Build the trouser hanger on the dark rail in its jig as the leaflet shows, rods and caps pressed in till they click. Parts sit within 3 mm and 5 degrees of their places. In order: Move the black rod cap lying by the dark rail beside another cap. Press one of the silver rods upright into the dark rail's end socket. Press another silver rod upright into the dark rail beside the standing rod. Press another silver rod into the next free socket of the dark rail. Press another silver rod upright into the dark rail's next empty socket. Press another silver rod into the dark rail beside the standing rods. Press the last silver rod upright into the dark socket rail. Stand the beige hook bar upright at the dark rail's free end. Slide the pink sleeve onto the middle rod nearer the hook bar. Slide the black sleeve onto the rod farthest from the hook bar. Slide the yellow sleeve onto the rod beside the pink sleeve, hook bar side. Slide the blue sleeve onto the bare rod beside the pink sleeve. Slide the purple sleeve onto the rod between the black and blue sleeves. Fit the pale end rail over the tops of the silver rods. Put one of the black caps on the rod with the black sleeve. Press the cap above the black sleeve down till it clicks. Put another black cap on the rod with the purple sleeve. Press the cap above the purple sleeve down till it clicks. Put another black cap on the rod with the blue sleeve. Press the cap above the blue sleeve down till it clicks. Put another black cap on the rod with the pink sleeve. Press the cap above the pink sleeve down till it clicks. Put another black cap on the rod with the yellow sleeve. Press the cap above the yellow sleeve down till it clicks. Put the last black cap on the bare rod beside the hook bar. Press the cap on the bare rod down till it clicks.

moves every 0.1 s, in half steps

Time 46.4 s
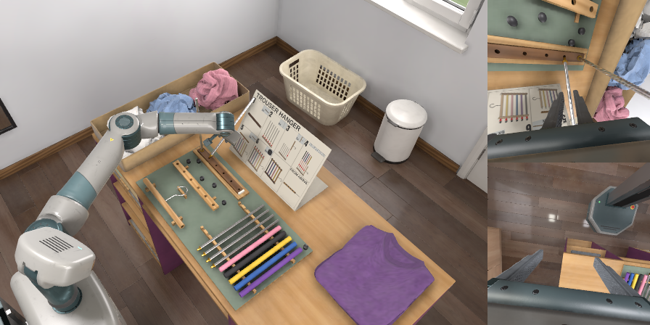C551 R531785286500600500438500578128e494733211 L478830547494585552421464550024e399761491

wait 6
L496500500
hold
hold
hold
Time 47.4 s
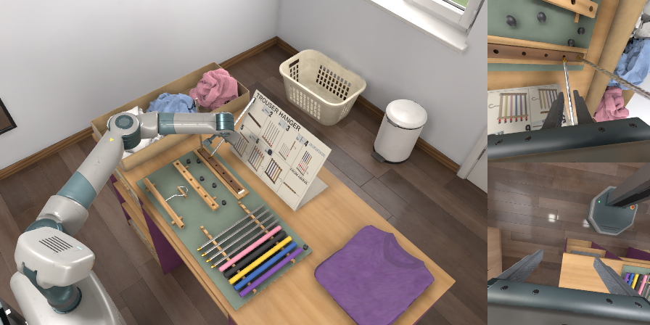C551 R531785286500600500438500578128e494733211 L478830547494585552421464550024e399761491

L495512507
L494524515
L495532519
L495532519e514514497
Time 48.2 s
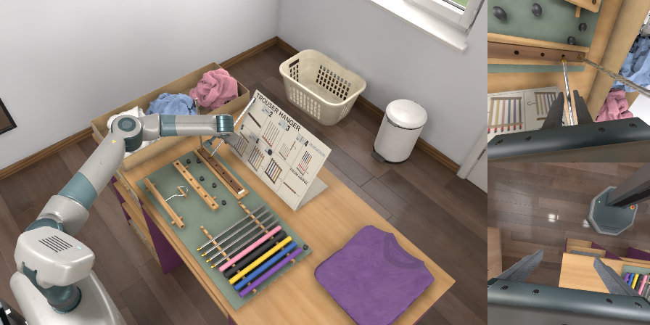C551 R531785286500600500438500578128e494733211 L477836550494585552421464550024e400764491

hold
L497498499500500500476
hold
hold
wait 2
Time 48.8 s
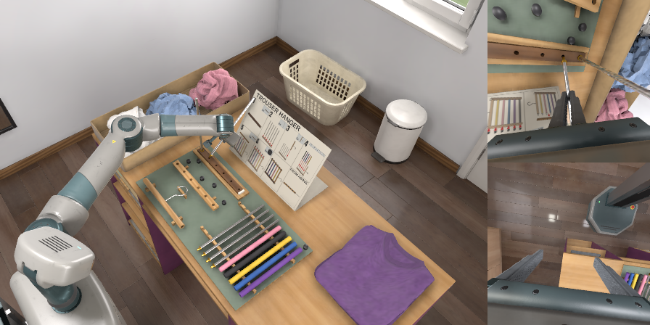C551 R531785286500600500438500578128e494733211 L477836550494585552421464550008e400764491

hold
L492484493501500497500
L485470486503504494500
L482464480507508484500
L483466478511514475500
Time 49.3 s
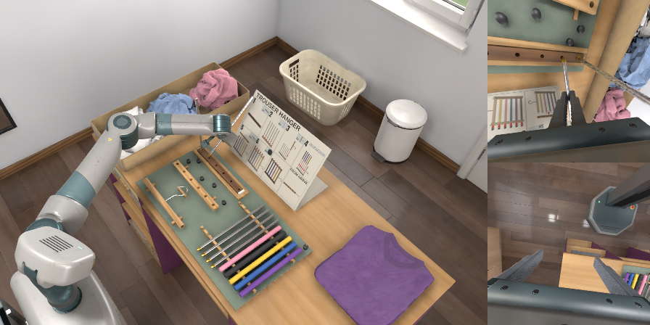C551 R531785286500600500438500578128e494733211 L476833549498584554421466551008e395762492

L486472476513518467500
L488472475514520464500
L487474473513522463500
L487474473516522463500
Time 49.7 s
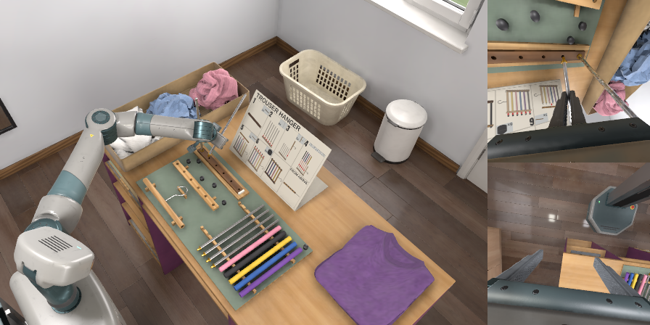C551 R531784286500600500438500578128e494733211 L474828545520578560421476557008e377762496

L483476475516522463500
L482476476516522463500
L477478481515522462500e396522499
L475480484515522462500
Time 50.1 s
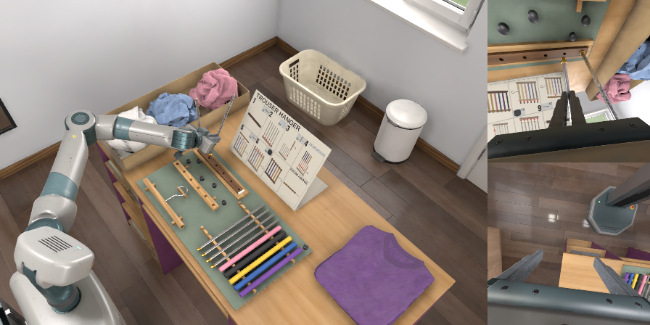C551 R531784286500600500438500578128e494733211 L471824541543565563425487565008e358766497

L472484486517522461500
L469484490518522462500
L467488491516522463500
L467492491515520466500
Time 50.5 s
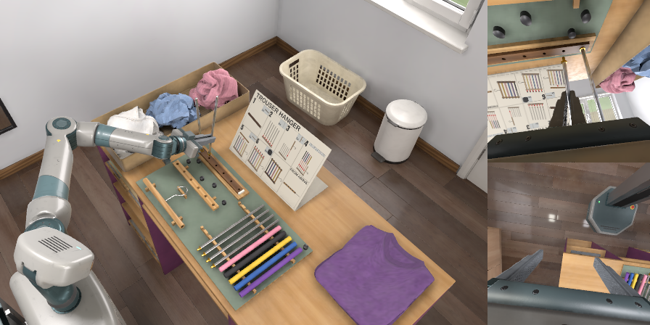C551 R531784286500600500438500578128e494733211 L467822539563547562431496573008e341771495

L472506491512516472500
L480522493508512482500
L488522495
hold
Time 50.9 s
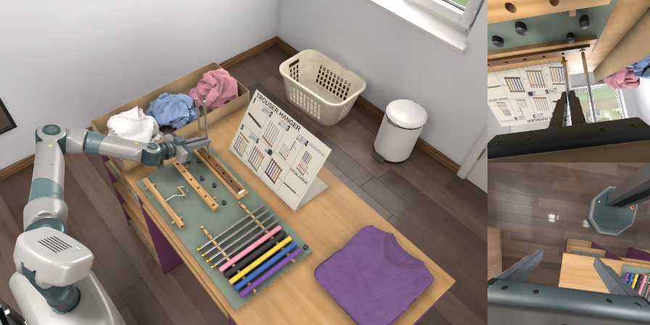C551 R531784286500600500438500578128e494733211 L463825538573535559437500578008e332776492

L497502499501500497500
L499498498
hold
hold
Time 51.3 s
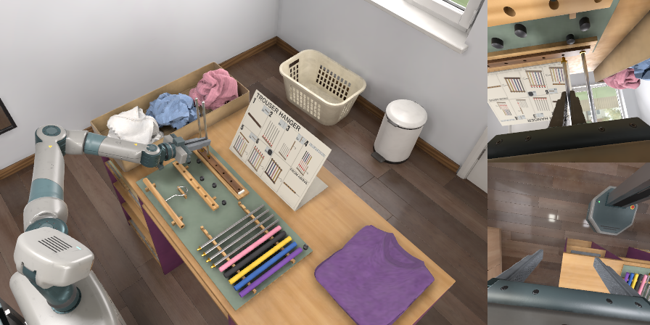C551 R531784286500600500438500578128e494733211 L463825538573534559437501578008e332777492

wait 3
L500496500
hold
hold
L499498498
hold
hold
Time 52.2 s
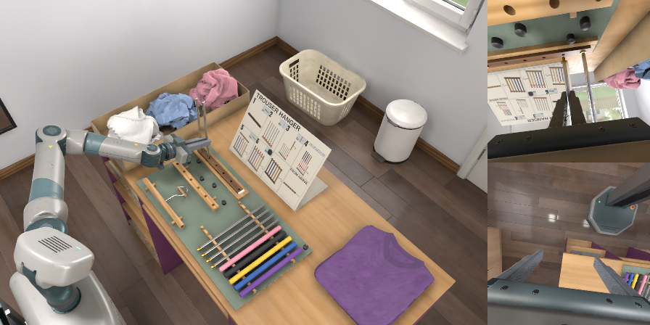C551 R531784286500600500438500578128e494733211 L463825538573534559437501578008e332777492

L499500498
L500502500
L498508501
L498512501
L497516499
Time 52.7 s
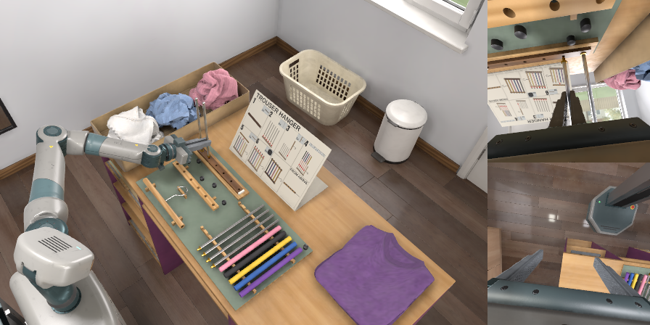C551 R531784286500600500438500578128e494733211 L463827538573534559437501578008e333778492

L499518498
L497522499
L497526499499500503500
L497528499
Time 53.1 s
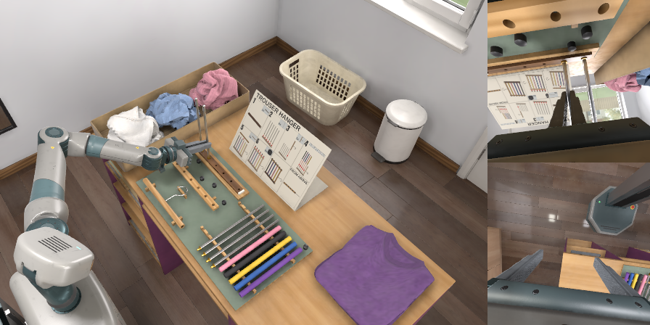C551 R531784286500600500438500578128e494733211 L463830538573534559437500578008e333779492

L497532499498500504500e511502503
hold
hold
L498518501
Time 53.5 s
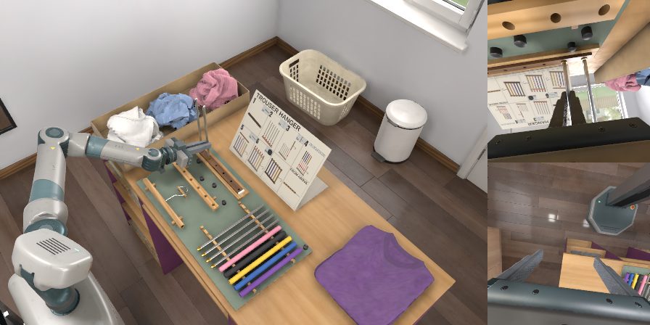C551 R530785285500600500438500578128e494733211 L463830538573533559437500578009e334779492

L497506499497500502500
L497498499
L497490499498500501500
hold
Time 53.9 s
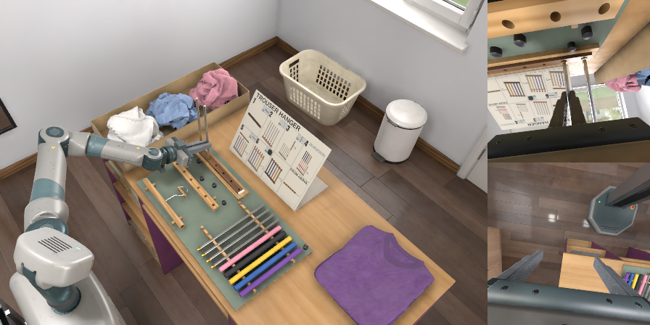C551 R531785286500600500438500578128e494734211 L463830538573534559437500578008e334779492

hold
hold
hold
hold
